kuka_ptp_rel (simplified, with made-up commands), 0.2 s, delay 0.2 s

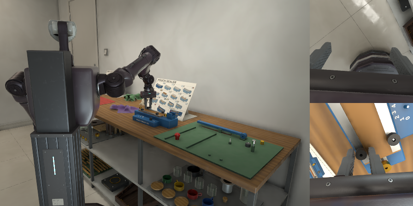R joints -47 140 21 81 -57 37 -77, 545 -411 844, 0 0 -100, -34 94 0, 26. L joints 23 -5 7 77 -37 -102 33, 554 185 648, 0 0 -100, 0 -100 0, 110. Torso joints 581. Base. Camera -956 -354 1237, 97 -7 -23, -7 -100 2

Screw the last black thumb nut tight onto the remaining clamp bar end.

R: PTP_REL {A1 0.03, A2 0.02, A3 0.03, A4 -0.08, A5 -0.19, A6 0.15, A7 -22.30}
L: PTP_REL {A1 0.03, A2 -0.05, A3 0.03, A4 0.06, A5 0.00, A6 -0.11, A7 -0.01}
